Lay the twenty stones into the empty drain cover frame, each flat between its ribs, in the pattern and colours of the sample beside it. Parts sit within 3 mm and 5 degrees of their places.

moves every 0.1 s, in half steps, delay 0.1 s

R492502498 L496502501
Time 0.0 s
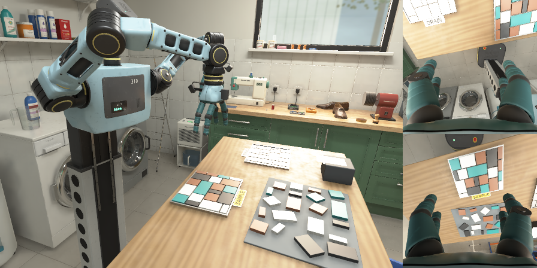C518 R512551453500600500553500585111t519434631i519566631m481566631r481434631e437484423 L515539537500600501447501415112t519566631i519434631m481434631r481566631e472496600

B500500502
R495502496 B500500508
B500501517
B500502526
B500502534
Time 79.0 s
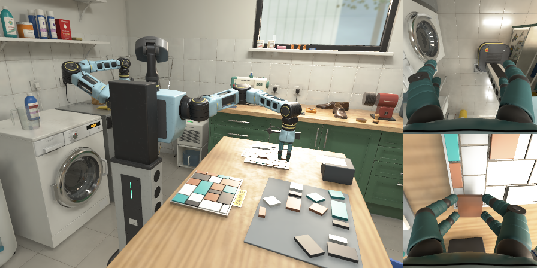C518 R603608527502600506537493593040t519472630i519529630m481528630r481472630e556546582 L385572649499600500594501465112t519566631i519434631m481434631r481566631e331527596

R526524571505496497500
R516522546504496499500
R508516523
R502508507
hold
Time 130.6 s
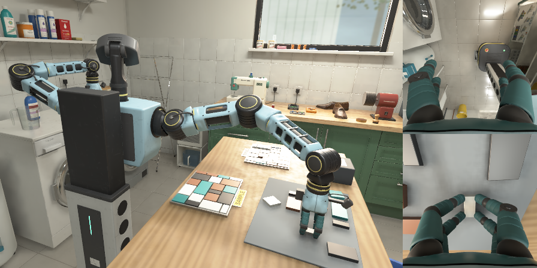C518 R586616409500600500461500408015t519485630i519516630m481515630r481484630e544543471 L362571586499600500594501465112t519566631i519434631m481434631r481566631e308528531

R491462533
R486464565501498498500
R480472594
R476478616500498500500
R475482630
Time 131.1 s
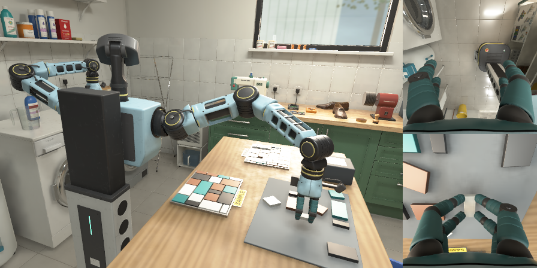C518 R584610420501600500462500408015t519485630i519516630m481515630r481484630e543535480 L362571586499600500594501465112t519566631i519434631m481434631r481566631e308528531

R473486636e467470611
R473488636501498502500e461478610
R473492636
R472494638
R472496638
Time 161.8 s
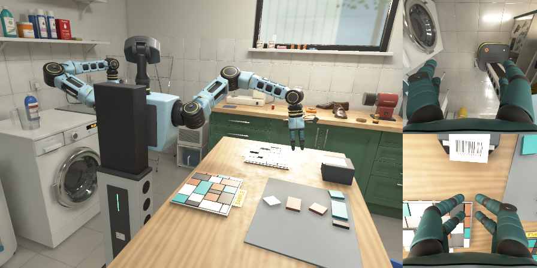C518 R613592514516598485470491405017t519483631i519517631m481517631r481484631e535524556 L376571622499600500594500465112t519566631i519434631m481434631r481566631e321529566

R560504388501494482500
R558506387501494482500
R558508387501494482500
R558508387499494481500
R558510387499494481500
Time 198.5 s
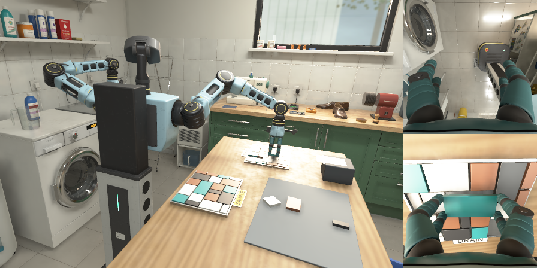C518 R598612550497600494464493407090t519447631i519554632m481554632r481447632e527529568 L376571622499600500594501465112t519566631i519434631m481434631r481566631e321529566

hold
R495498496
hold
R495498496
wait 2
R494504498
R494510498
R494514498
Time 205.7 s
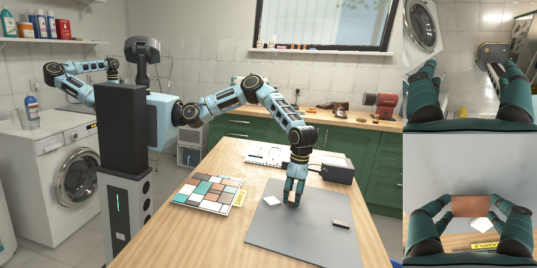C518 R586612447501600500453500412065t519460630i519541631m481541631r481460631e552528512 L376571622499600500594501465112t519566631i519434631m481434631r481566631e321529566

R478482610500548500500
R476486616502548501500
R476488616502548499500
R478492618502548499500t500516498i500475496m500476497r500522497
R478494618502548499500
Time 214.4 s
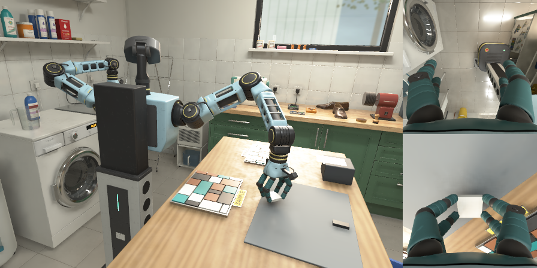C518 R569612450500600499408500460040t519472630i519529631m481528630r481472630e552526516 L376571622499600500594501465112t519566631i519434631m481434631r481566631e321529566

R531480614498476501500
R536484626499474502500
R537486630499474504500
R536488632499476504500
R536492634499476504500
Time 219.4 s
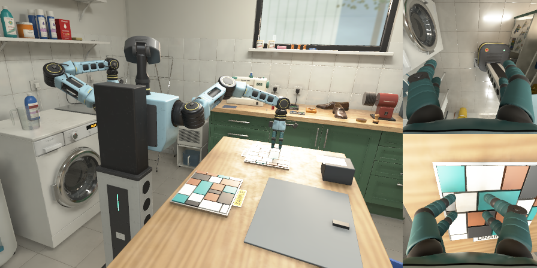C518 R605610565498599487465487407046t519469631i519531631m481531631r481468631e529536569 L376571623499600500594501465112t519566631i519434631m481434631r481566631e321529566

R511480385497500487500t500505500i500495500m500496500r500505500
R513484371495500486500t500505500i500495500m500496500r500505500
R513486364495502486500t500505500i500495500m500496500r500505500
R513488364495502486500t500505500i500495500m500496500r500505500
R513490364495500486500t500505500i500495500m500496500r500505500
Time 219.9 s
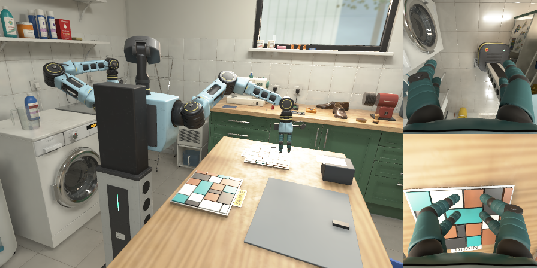C518 R609606540507599486464490407032t519476631i519525631m481526631r481475631e530530565 L376571622499600500594501465112t519566631i519434631m481434631r481566631e321529566

R513492363496500484500t500505500i500495500m500496500r500505500
R513494363496500484500t500505500i500495500m500496500r500505500
R513494363496502484500t500505500i500495500m500496500r500505500
R513496363495502486500t500505500i500495500m500496500r500505500
R513498363495502486500t500505500i500495500m500496500r500505500
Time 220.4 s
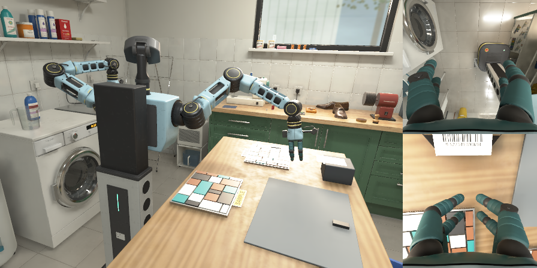C518 R613604512517597484462492408018t519484631i519518631m481520631r481482631e536525556 L376571622499600500594500465112t519566631i519434631m481434631r481566631e321529566

R515498363495500486500t500505500i500495500m500496500r500505500
R515498363496500484500t500505500i500495500m500501500r500505500
R515500363496500484500t500505500i500495500r500505500
R513500363496500484500t500505500i500495500r500505500
R513502363496500484500t500505500i500495500r500505500
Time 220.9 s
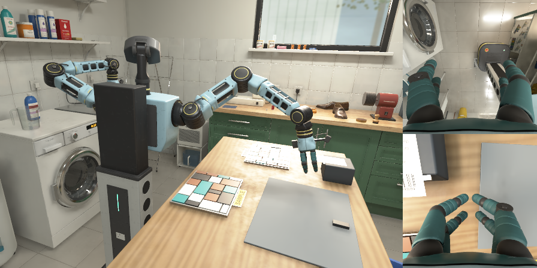C518 R617604483526595482461494408003t519491631i519511631m481519631r481489631e544522540 L376571622499600500594500465112t519566631i519434631m481434631r481566631e321529566

R513502363496500484500t500504500i500495500r500505500
R515504363496500484500t500501500i500497500
R515504363496500484500t500505498i500493497m500493498r500507497
R515504363496502484500t500506497i500492496m500491498r500507496
R515504363496502484500t500504498i500495497m500494499r500504498
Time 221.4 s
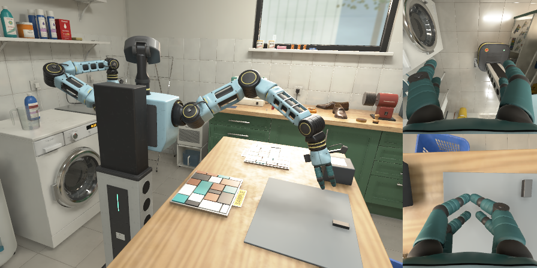C518 R620604455535592481461496408000t519494631i519507631m481517630r481496630e551525520 L376571622499600500594500465112t519566631i519434631m481434631r481566631e321529566

R513504363496502484500i500495498m500498500e525572409
R513506363496500484500e525594416
R513506369497500482500e522612419
R513506377495500482500e514622419
R512510397496500484500i500495498e498618423
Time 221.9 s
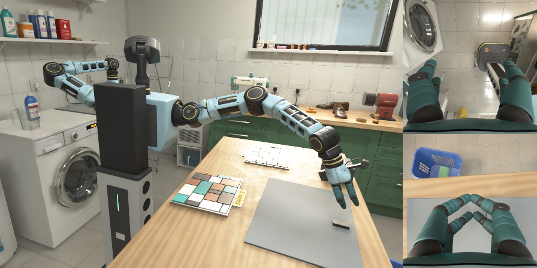C518 R624605426544587479459499409000t519495631i519507631m481513630r481498629e555538500 L376571622500600500594500465112t519566631i519434631m481434631r481566631e321529566

R507512421495500486500e491606433 Le512482516
R503514451497498489500
R499512473t500503499
Ri500496498
Rt500502499
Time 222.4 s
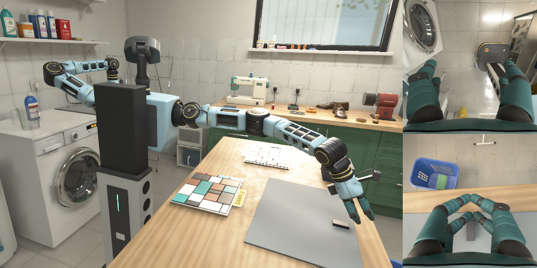C518 R626607413550583477459500409000t519495631i519507631m481514630r481498629e555556489 L376571622499600500594500465112t519566631i519434631m481434631r481566631e321528566

hold
hold
R496516501500498500500
R493530502
R493538502
R491530502500498500500
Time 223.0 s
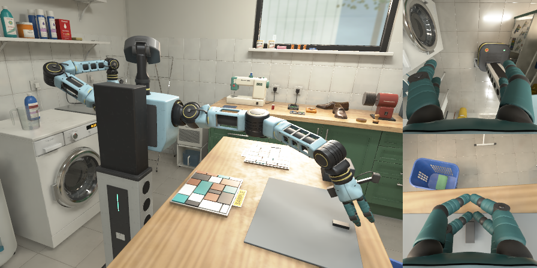C518 R626609412551583477460500408000t519494631i519507631m481514630r481498629e554557488 L376571622499600500594501465112t519566631i519434631m481434631r481566631e321528566

R485516502
R473506507
R456500515
R441502525
R430502528502500501500
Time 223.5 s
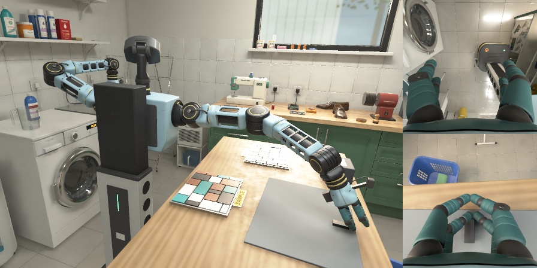C518 R623613413552583477461499408000t519494631i519507631m481514630r481498629e555554491 L376571622499600500594501465112t519566631i519434631m481434631r481566631e321528566

R427504532
R425504531
R427504530i500497498
R427502530
R430500526
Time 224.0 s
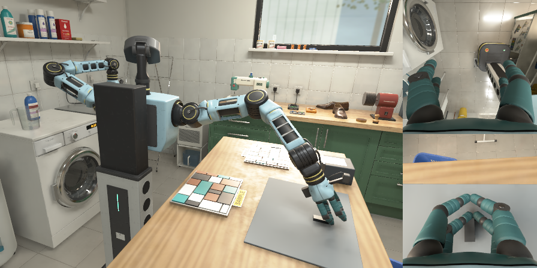C518 R609613420552582477461500408000t519495631i519507631m481514630r481498629e555540499 L376571622499600500594501465112t519566631i519434631m481434631r481566631e321528566

R449488519t500502499
R471476509503500505500t500501499
R485472502506500514500t500496500i500502500m500502501r500495501
R487478501512500526500t500487501i500511501m500506501r500486502
R482488503515500535500t500482500i500516501m500509501r500480502
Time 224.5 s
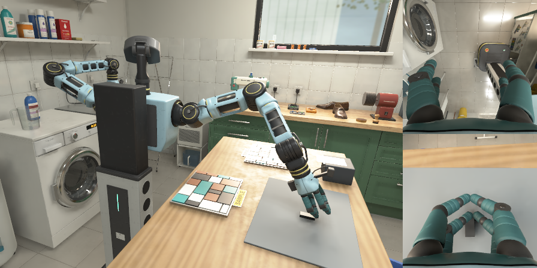C518 R600610424550584479461500408000t519494631i519508630m481514630r481498629e554535503 L376571622499600500594501465112t519566631i519434631m481434631r481566631e321528566

R478494506516500540500t500485500i500515501m500508501r500483501
R473498507518500540500i500509500
R471500509518500540500
R471504507518500540500
R475508508516500540500t500501500
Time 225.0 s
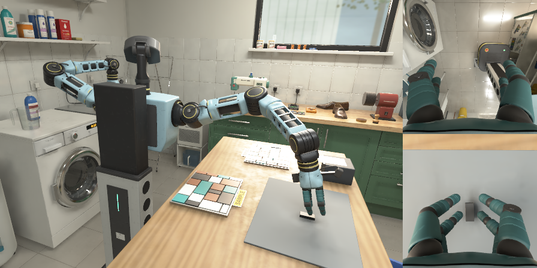C518 R596608426525596489461500408031t519476631i519524631m481522631r481478631e556539501 L376571622499600500594500465112t519566631i519434631m481434631r481566631e321528566

R480510505515500535500t500501500
R484512504512500530500i500499500
R487510501509500519500
R492510500
hold
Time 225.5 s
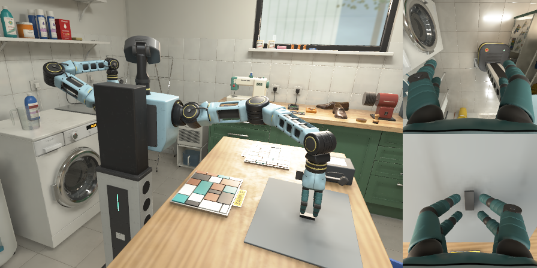C518 R592610427501600499461500408031t519477631i519524631m481523631r481477631e556547495 L376571622499600500594500465112t519566631i519434631m481434631r481566631e321528566

hold
R496502499500500500500
hold
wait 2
R498514501500498500500
R498528501
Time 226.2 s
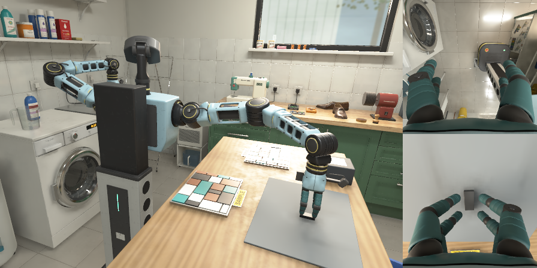C518 R592611427500600500461500408030t519477631i519523631m481523631r481477631e556548495 L376571622499600500594501465112t519566631i519434631m481434631r481566631e321528566

R498534501
R498530501500498500500t500505500i500495500m500495500r500505500
R496520499
R496512499i500495500m500495500
Rt500505500i500495500m500495500r500505500
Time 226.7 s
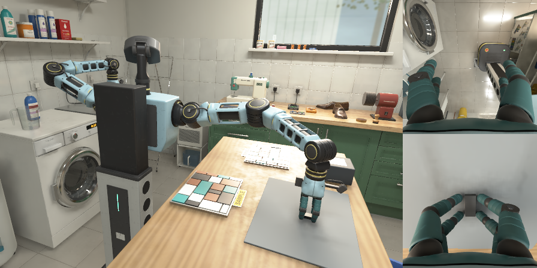C518 R592616428500600500462500407023t519481631i519520631m481519631r481481631e556549495 L376571622499600500594501465112t519566631i519434631m481434631r481566631e321528566

Ri500495500
Rt500505498i500491497m500491497r500508497
Rt500510496i500483493m500482493r500517493
R496508499t500514493i500476488m500476488r500523489
Ri500477489m500477489
Rt500513495i500478490
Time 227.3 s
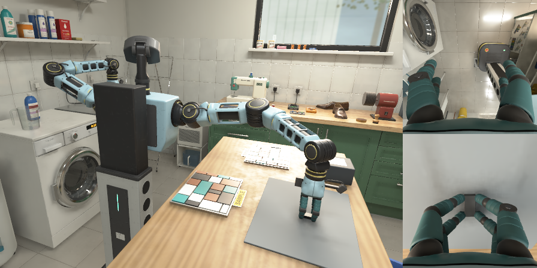C518 R592616428500600499462499407015t519484630i519516630m481516631r481484630e556549494 L376571622499600500594501465112t519566631i519434631m481434631r481566631e321528566

R496496499
R496480499
R497468510
R499462533
R503468565498500499500
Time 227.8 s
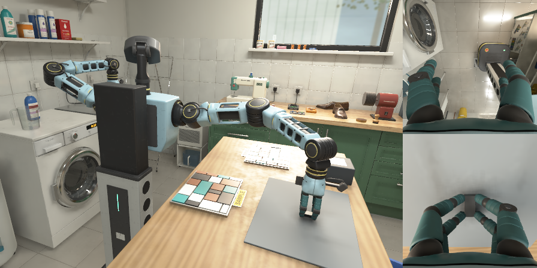C518 R592614428500600500462499407015t519484630i519516630m481516630r481484630e556548495 L376571622499600500594501465112t519566631i519434631m481434631r481566631e321528566

R507474595
R509480619498498501500
R511484634
R512488638499498504500
R511490640e484476610
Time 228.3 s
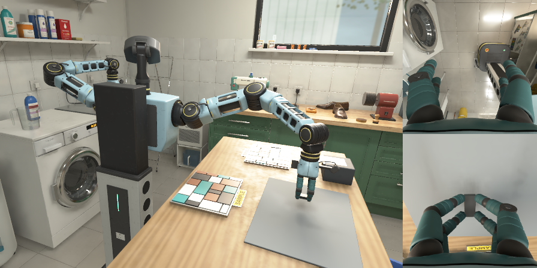C518 R594609447500600498462498407015t519484630i519516630m481516630r481484630e556534513 L376571623499600500594501465112t519566631i519434631m481434631r481566631e321528566

R511492640499500502500
R511492642499500502500
R511494640499498502500
R511496640499498502500
R511496640499498502500
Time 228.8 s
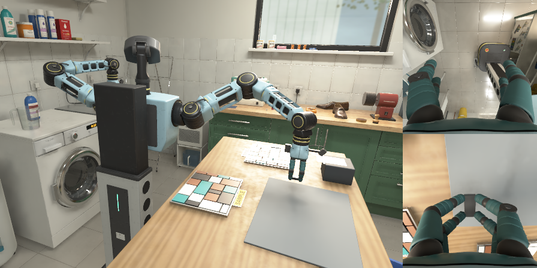C518 R597607477499600496463496407015t519484630i519516630m481516630r481484630e550528535 L376571622499600500594501465112t519566631i519434631m481434631r481566631e321528565

R511498640499500502500
R511500642499500502500
R511500640499500502500
R511502640
R511502640498498501500
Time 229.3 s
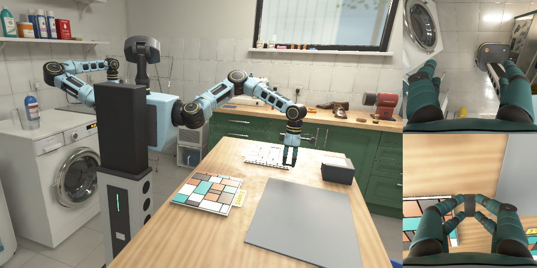C518 R601606507498600494464494407015t519484630i519516630m481516630r481484630e541528553 L376571622499600500594501465112t519566631i519434631m481434631r481566631e321528565

R509504639
R509506639
R510506638499500502500
R512508638
R512510638
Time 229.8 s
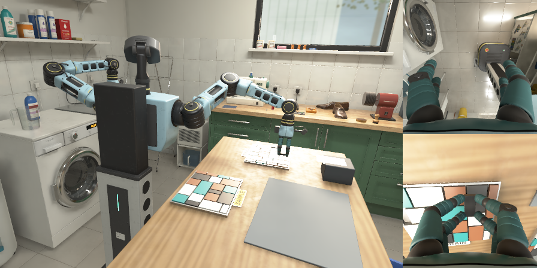C518 R604607537497600492464491407015t519484630i519516630m481516630r481484630e532532565 L376571623499600500594501465112t519566631i519434631m481434631r481566631e321528565

R510512638500498500500
R509512633498498499500
R508514622498498499500
R504516605
R501520579500500500500
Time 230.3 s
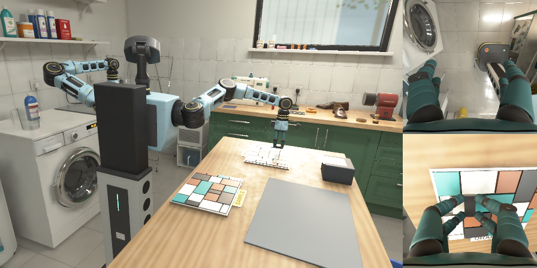C518 R607609565496599490465489407015t519484630i519516630m481516630r481484630e531540570 L376571623499600500594501465112t519566631i519434631m481434631r481566631e321528565

R498518551
R497512524
R496508507
hold
hold
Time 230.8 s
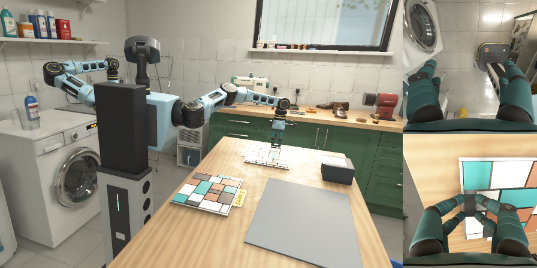C518 R608613577496599489465488407015t519484630i519516630m481516630r481484630e532545570 L376571622499600500594501465112t519566631i519434631m481434631r481566631e321528565

hold
R495500495
R495502495
R495506495
R495508496t500509497i500483493m500483493r500517493
R495508496t500503499i500494498m500494498r500506498
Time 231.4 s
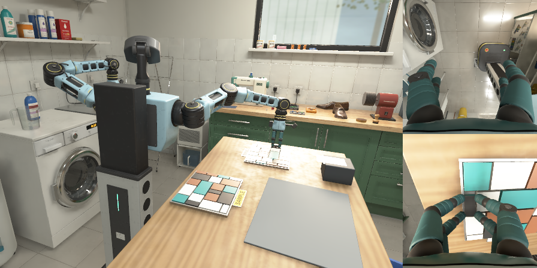C518 R608613577496599490465489407015t519484630i519516630m481516630r481484630e532545570 L376571622499600500594501465112t519566631i519434631m481434631r481566631e321528565

R493506496t500499500i500501500m500501500r500499500
R493504496t500497500i500503500m500503500r500497500
Rt500497500i500503500m500503500r500497500
R494498498
Ri500502500m500503500r500498500
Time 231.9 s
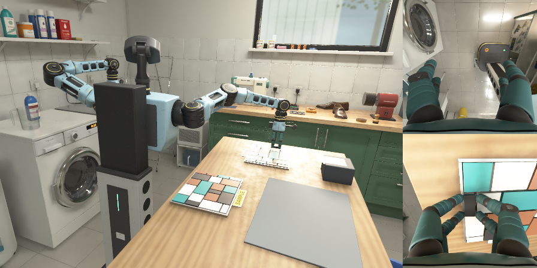C518 R608614577496599490465489407021t519481630i519518631m481518631r481481630e533545570 L376571622499600500594501465112t519566631i519434631m481434631r481566631e321528565

Rt500498500i500503500r500498500
Rm500503500r500498500
R493500496t500498500r500498500
Rt500498501
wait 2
R494486498
